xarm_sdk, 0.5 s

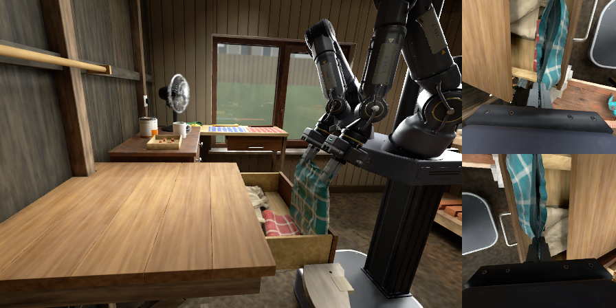R 381 43 906, 42 -1 -91, 91 -3 42, 3. L 391 202 913, 42 -2 -91, -91 3 -42, 3. Base. Camera 760 752 1156, -14 -95 -28, -99 13 4
right.set_servo_cartesian([380.9, 42.5, 906.3, 154.9, 0.0, 88.3])
right.set_gripper_position(21)
left.set_servo_cartesian([391.2, 202.5, 913.4, -154.9, -0.2, -91.8])
left.set_gripper_position(21)
base.move(0.0, 0.0, 0.0)

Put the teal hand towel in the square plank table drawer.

right.set_servo_cartesian([410.5, 41.1, 891.8, 155.0, 0.0, 88.3])
right.set_gripper_position(2)
left.set_servo_cartesian([418.3, 202.5, 898.3, -155.0, -0.2, -91.8])
left.set_gripper_position(0)
base.move(0.1, -0.2, 0.0)
